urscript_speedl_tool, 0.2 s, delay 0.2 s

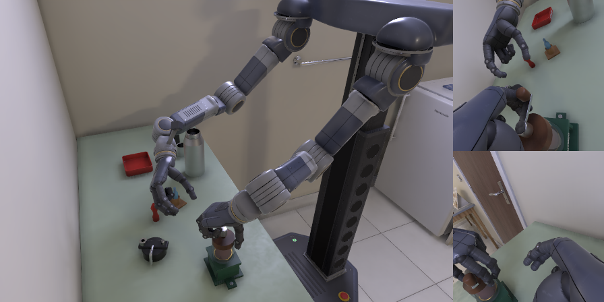R -110 580 647, 65 57 -50, -60 0 -80, 56, tips 15 11 124, 24 82 125, 6 82 125, -10 40 66, -22 39 60. L -4 608 554, 1 100 0, 85 0 -52, 69, tips 15 -4 124, 24 -89 125, 6 -89 125, -10 -40 66, -22 -39 60. Base. Camera 1575, 1 54 84, 100 -1 0

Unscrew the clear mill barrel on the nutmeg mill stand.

speedl(in_tool([-0.001, -0.002, -0.002, 0.00, 0.00, 0.00]), a=5) # right
rq_move(105) # right
set_thumb([0.000, 0.000, 0.000]) # right
set_index([0.000, 0.000, 0.000]) # right
set_middle([0.000, 0.000, 0.000]) # right
set_ring([0.000, 0.000, 0.000]) # right
set_little([0.000, 0.000, 0.000]) # right
speedl(in_tool([-0.003, 0.000, 0.000, 0.00, 0.02, 1.25]), a=5) # left
rq_move(103) # left
set_thumb([0.000, -0.010, 0.000]) # left
set_index([0.000, 0.009, 0.000]) # left
set_middle([0.000, 0.010, 0.000]) # left
set_ring([0.000, 0.000, 0.000]) # left
set_little([0.000, 0.000, 0.000]) # left
set_base([0.000, 0.000, 0.00])
